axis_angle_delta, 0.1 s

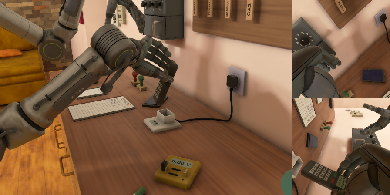R 758 -43 184, 80 20 -56, -11 98 19, 36, tips 19 29 148, 25 83 149, 5 83 149, -15 82 145, -33 80 130. L 681 272 281, 0 0 -100, -100 0 0, 114, tips 18 13 147, 25 -124 148, 5 -124 149, -15 -125 145, -33 -123 122. Camera 569 -775 397, 16 92 -35, 98 -19 -5

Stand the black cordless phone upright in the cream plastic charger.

right position: -0.1 3.3 -0.7; rotation: -0.32 -0.92 0.24 12.4; gripper: 2.1; thumb: 0.1 3.8 -1.4; index: -0.1 -2.2 -0.6; middle: 0.0 -1.0 -0.3; ring: 0.1 -0.6 -0.2; little: 0.0 0.1 0.0
left position: 0.0 0.0 0.0; rotation: 0.02 -0.98 -0.20 0.1
